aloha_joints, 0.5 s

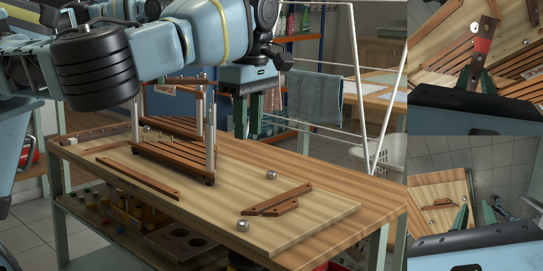R joints 126 74 -93 100 -83 101 92, 440 -456 269, 0 0 -100, -91 -41 0, 31. L joints 118 40 -89 98 98 -95 33, 497 197 249, -1 0 -100, 44 90 -1, 25. Torso joints 463. Base. Camera 41 -1185 510, 38 88 -29, 92 -40 0
[2.062, 0.697, -1.557, 1.713, 1.712, -1.666, 0.569, 0.23, 2.193, 1.295, -1.631, 1.749, -1.452, 1.767, 1.614, 0.29, 0.463, 0.000, 0.000, 0.000]

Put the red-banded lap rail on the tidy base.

[2.037, 0.683, -1.558, 1.770, 1.679, -1.625, 0.636, 0.00, 2.192, 1.295, -1.631, 1.748, -1.452, 1.767, 1.613, 0.29, 0.463, 0.000, 0.000, 0.000]
